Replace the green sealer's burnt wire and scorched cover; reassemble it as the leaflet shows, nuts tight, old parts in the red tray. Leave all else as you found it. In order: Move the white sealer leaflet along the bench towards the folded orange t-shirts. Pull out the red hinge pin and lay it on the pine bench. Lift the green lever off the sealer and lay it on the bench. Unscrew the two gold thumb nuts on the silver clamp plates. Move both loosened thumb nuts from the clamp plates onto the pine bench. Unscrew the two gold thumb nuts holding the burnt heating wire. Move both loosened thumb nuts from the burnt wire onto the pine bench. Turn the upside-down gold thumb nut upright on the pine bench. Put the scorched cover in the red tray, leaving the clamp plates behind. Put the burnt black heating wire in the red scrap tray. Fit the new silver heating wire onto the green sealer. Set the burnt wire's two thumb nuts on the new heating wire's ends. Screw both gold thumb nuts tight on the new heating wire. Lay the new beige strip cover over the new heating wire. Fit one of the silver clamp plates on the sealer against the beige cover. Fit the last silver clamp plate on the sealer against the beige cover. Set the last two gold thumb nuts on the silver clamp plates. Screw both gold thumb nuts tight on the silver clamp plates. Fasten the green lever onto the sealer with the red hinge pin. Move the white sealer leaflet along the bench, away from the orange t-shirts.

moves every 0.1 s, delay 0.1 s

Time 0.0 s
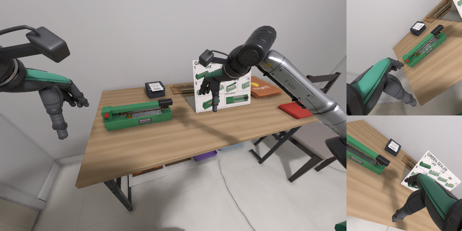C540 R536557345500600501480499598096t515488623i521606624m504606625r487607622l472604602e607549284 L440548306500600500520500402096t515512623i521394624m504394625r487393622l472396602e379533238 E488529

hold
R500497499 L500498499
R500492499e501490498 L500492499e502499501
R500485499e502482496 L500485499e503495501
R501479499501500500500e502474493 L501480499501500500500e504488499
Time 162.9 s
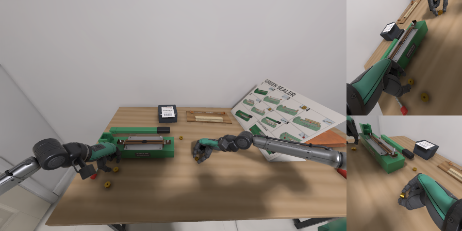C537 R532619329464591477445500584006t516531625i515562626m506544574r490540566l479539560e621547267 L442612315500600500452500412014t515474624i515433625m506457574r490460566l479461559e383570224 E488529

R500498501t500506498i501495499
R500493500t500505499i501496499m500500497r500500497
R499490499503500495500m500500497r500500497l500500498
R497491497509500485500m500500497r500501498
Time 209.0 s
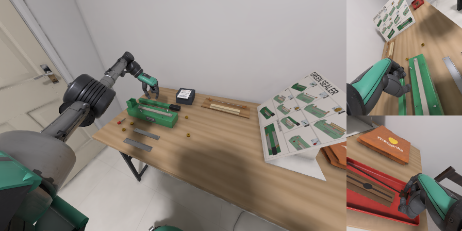C540 R694610235491599512554494584008t517529607i518562608m507544567r490542559l478541554e616537172 L467584394501600500401501515014t515474624i515433625m506457574r490460566l479461559e441538320 E523533

hold
hold
hold
hold
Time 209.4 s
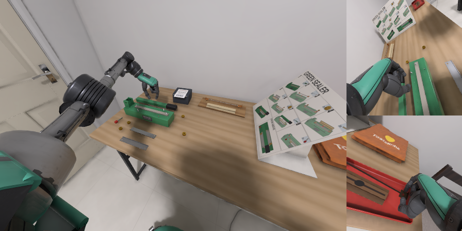C540 R694610235491599512554494584008t517529607i518562608m507544567r490542559l478541554e617537172 L467584394501600500401501515014t515474624i515433625m506457574r490460566l479461559e442538320 E523533

hold
hold
hold
hold
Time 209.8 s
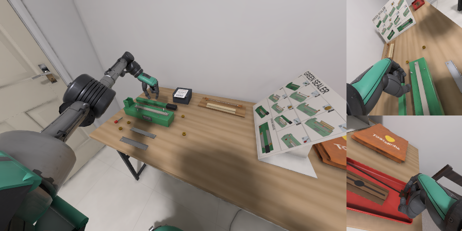C540 R694610235491599512554494584008t517529607i518562608m507544567r490542559l478541554e616537172 L467584394501600500401501515014t515474624i515433625m506457574r490460566l479461559e442538320 E523533

hold
hold
R503509500500501500500
R504517501500502501500
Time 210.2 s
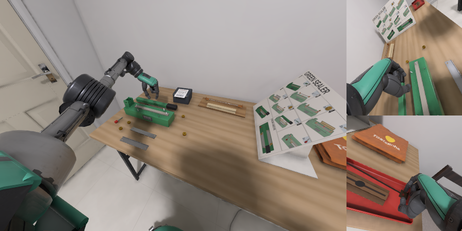C540 R694610235491599512554494584008t517529607i518562608m507544567r490542559l478541554e616537172 L467584394501600500401501515014t515474624i515433625m506457574r490460566l479461559e442538320 E523533

R503522502
R502523502
R502519500
R501513499
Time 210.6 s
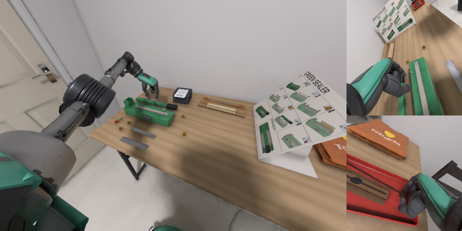C540 R695618236490599512555495583008t517529607i518562608m507544567r490542559l478541554e619539177 L467584394501600500401501515014t515474624i515433625m506457574r490460566l479461559e442538320 E523533

R500507499
hold
hold
hold
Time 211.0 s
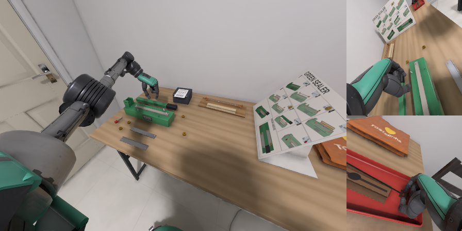C540 R695622235491599512555495583008t517529607i518562608m507544567r490542559l478541554e620539180 L467584394501600500401501515014t515474624i515433625m506457574r490460566l479461559e442538320 E523533

R500501500
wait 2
Ri501496498
Rt500501499i500499499
Rt500499500i500501500
Rt500498500i500501500
Rt500497500i500502500
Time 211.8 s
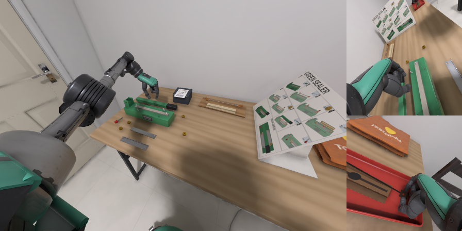C540 R696622235491599512555495583009t517529607i518563608m507544567r490542559l478541554e620539180 L467584394501600500401501515014t515474624i515433625m506457574r490460566l479461559e442538320 E523533

Rt500496501i500503500
Rt499493502i499507500m500500501r500500501l500500501
Rt499493501i499505500m500500504r500500502l500500502
Rt499494500m500500506
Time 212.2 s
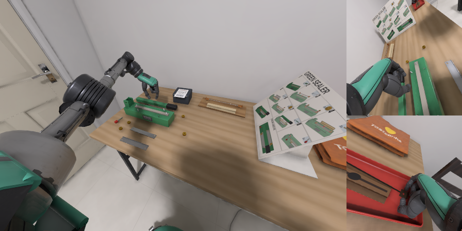C540 R696622236490599512555495583015t517525607i517568608m507544567r490542560l478541554e620539180 L467584394501600500401501515014t515474624i515433625m506457574r490460566l479461559e442538320 E523533

Rr500500502
R500500500m500500504r500500502l500500502
R500496500
R500492500r500500502
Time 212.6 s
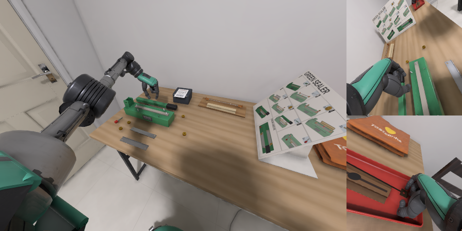C540 R695622235490599512555495583020t516522606i517570608m507544573r490542562l478541556e620539179 L467584394501600500401501515014t515474624i515433625m506457574r490460566l479461559e442538320 E523533

R500484500t500502500r500500502l500500501
R500479500t500503500
R500479499r500499501l500500501
R499483499r500499501
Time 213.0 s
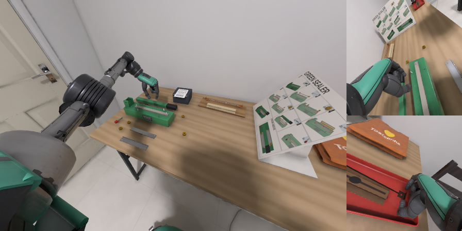C540 R696617236491599512555495583019t516522607i517570608m507544574r490542564l478541558e618538177 L467584394501600500401501515014t515474624i515433625m506457574r490460566l479461559e442538320 E523533

R500490500
R500495500r500499501l501499501
hold
hold
